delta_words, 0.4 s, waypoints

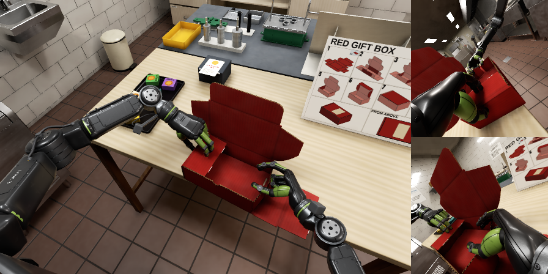R 123 629 355, -88 29 38, 36 -13 92, 46, tips 24 20 125, 23 80 125, 8 81 125, -10 41 65, -22 39 58. L -52 620 459, 32 94 -12, -80 34 49, 44, tips 15 -18 124, 24 -76 125, 6 -76 125, -10 -40 66, -21 -39 59. Base. Camera 1549, -4 77 64, 100 5 0

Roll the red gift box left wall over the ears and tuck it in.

R left 2 down 12 near 2 tipleft 1 open 5t491494500i500499500m498499500r500500500l500500500 L right 1 down 28 away 1 tipaway 5 tipleft 9 close 8t501493500i499504500m500504500r500500498l500499498 B500500500
